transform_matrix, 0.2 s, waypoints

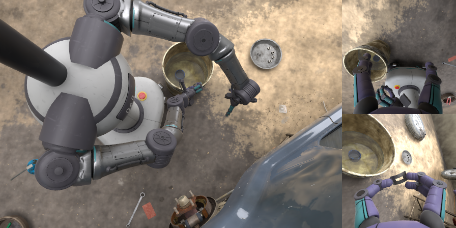R 296 172 421, 36 73 -58, 70 21 69, 18, tips 0 -15 83, 8 15 85, -8 13 84. L 432 122 475, 0 0 -100, 0 -100 0, 83, tips 0 50 96, 8 -49 97, -8 -49 97. Camera 239 -79 1272, -2 13 -99, 97 23 1
right matrix: -0.623 0.696 0.356 0.296 0.651 0.209 0.730 0.172 0.434 0.687 -0.583 0.421; gripper: 0.018; thumb: 0.000 -0.015 0.083; index: 0.008 0.015 0.085; middle: -0.008 0.013 0.084
left matrix: 1.000 0.000 -0.001 0.432 0.000 -1.000 0.000 0.122 -0.001 0.000 -1.000 0.475; gripper: 0.083; thumb: 0.000 0.050 0.096; index: 0.008 -0.049 0.097; middle: -0.008 -0.049 0.097

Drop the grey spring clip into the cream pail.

right matrix: -0.669 0.678 0.306 0.287 0.597 0.244 0.764 0.186 0.443 0.694 -0.568 0.423; gripper: 0.003; thumb: 0.000 -0.013 0.083; index: 0.008 0.011 0.083; middle: -0.008 0.014 0.084
